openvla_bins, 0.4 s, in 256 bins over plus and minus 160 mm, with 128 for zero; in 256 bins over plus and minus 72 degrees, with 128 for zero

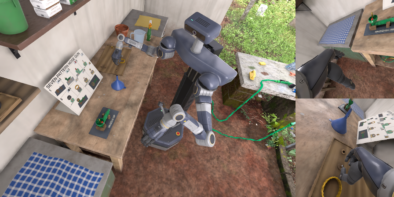R -286 -338 1394, -11 59 80, -34 74 -59, 11, tips 18 28 107, 18 65 108, 6 44 74, -10 40 66, -22 39 60. L 20 222 850, -11 59 80, 86 -35 37, 96, tips 15 12 123, 21 -106 124, 4 -106 125, -13 -107 122, -28 -104 102. Base. Camera 982, 11 -59 -80

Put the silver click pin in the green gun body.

127 134 136 128 128 128 29 128 128 128 128 128 128 128 128 128 128 128 128 128 128 128 128 128 128 128 128 128 255 128 128 128 128 128 128 128 128 128 128 128 128 128 128 128 128 128 128
